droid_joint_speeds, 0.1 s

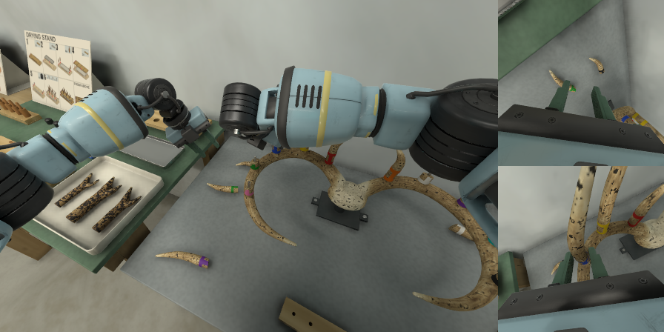R joints 124 8 -100 82 -123 99 -68, 627 -76 202, 53 -43 -73, -63 -77 0, 30. L joints 105 25 -72 63 -89 74 -125, 665 122 137, 12 -44 -89, 33 -83 46, 41. Torso joints 393. Base. Head 0 46. Camera 200 0 538, 70 0 -72, 0 -100 0

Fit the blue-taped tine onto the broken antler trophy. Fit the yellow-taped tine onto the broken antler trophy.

[0.00, 0.00, 0.00, 0.00, 0.00, 0.00, 0.00, 0.62, 0.00, 0.00, 0.00, 0.00, 0.00, 0.00, 0.00, 0.62, 0.000, 0.000, 0.000, 0.00, 0.00, 0.00]
